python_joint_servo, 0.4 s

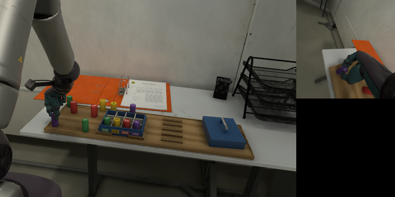R joints 4 43 1 102 -103 -23 70, 584 55 63, 0 0 -100, 80 60 0, 18, tips 15 30 124, 24 63 125, 6 63 125, -10 40 63, -21 40 57. Torso joints 626. Base. Camera -205 -222 538, 90 -7 -44, -4 -100 8
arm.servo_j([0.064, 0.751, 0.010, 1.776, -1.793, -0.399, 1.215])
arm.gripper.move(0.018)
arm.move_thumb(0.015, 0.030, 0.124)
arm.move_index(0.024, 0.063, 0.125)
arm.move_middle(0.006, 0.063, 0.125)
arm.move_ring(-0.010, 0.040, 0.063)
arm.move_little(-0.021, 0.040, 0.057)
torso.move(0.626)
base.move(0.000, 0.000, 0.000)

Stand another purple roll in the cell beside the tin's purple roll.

arm.servo_j([0.048, 0.619, -0.116, 1.759, -2.013, -0.554, 1.440])
arm.gripper.move(0.003)
arm.move_thumb(0.015, 0.039, 0.122)
arm.move_index(0.023, 0.058, 0.124)
arm.move_middle(0.006, 0.059, 0.123)
arm.move_ring(-0.010, 0.040, 0.059)
arm.move_little(-0.021, 0.040, 0.053)
